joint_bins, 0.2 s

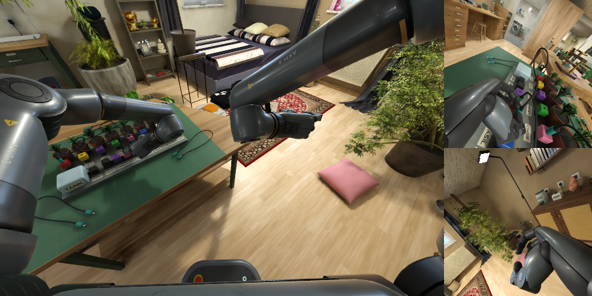R joints 141 45 -134 117 -97 101 38, 500 -245 265, 83 -43 -35, -47 -88 -1, 5, tips 17 31 107, 25 62 109, 6 44 75, -13 40 66. L joints 96 47 -120 74 -103 100 43, 575 369 69, 50 73 -47, 86 -46 21, 1, tips 18 -33 108, 25 -56 108, 6 -45 63, -14 -43 56. Torso joints 512. Base. Head -1 47. Camera 128 -3 527, 68 -2 -74, -3 -100 0

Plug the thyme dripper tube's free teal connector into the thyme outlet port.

128 128 128 128 128 128 128 14 128 128 128 128 128 128 128 128 128 128 128 128 126 126 128 126 128 127 128 0 129 122 122 127 132 123 128 128 128 128 128 128 128 128 128 128 128 128
